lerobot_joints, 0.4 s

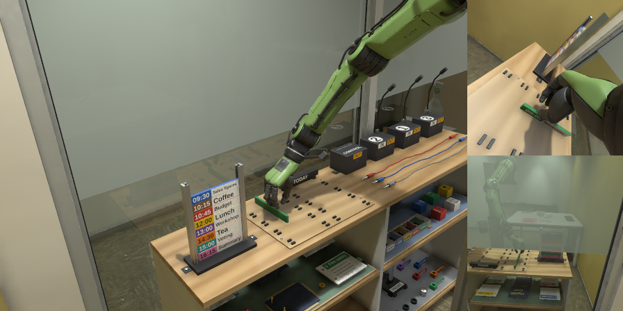R joints -41 49 51 20 56, 113 -606 59, 0 -10 -100, 97 -26 2, 14, tips 15 32 124, 24 61 125, 7 62 125, -10 40 66. Torso joints 897. Base. Camera 976 8 698, -67 -61 -41, -65 76 -7
{"j1.pos": -41.3, "j2.pos": 48.5, "j3.pos": 51.4, "j4.pos": 20.5, "j5.pos": 55.6, "grip.pos": 15, "thumb_x.pos": 15.2, "thumb_y.pos": 32.1, "thumb_z.pos": 123.9, "index_x.pos": 23.9, "index_y.pos": 61.3, "index_z.pos": 124.9, "middle_x.pos": 6.6, "middle_y.pos": 61.6, "middle_z.pos": 125.1, "ring_x.pos": -9.9, "ring_y.pos": 40.0, "ring_z.pos": 65.5, "t1.pos": 896.6, "forward.pos": 0.0, "left.pos": 0.0, "turn_left.pos": 0.0}

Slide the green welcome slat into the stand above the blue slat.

{"j1.pos": -40.9, "j2.pos": 48.1, "j3.pos": 50.2, "j4.pos": 21.2, "j5.pos": 54.9, "grip.pos": 15, "thumb_x.pos": 15.2, "thumb_y.pos": 31.9, "thumb_z.pos": 124.0, "index_x.pos": 23.9, "index_y.pos": 61.4, "index_z.pos": 124.9, "middle_x.pos": 6.5, "middle_y.pos": 61.1, "middle_z.pos": 125.1, "ring_x.pos": -9.9, "ring_y.pos": 40.0, "ring_z.pos": 65.6, "t1.pos": 896.6, "forward.pos": -0.2, "left.pos": 0.0, "turn_left.pos": 0.0}
